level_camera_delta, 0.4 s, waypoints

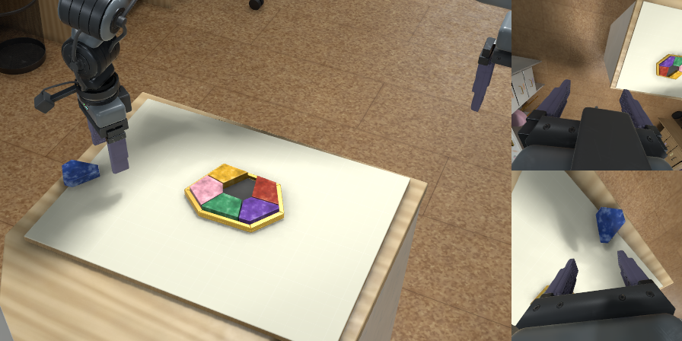R -249 882 963, 1 100 0, -52 1 85, 74. L 338 615 751, 0 100 0, -90 0 44, 94. Camera 955, 0 69 72, 100 0 0

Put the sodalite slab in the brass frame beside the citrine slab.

R437511503500500501500 L500500500500500500500
